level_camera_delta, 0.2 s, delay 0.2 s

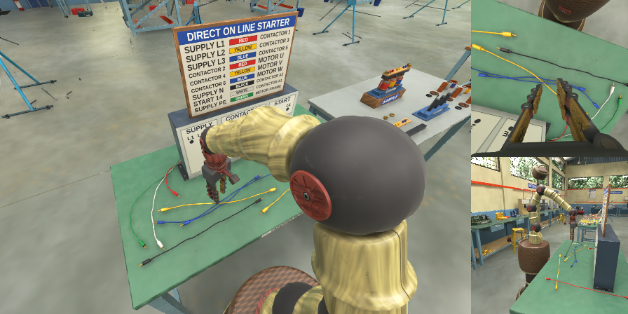R -64 653 434, -2 100 2, -66 0 -75, 33. Base. Head -25 46. Camera 803, 0 72 69, 100 0 0

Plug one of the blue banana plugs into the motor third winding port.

R455520483503434507508 B500500500
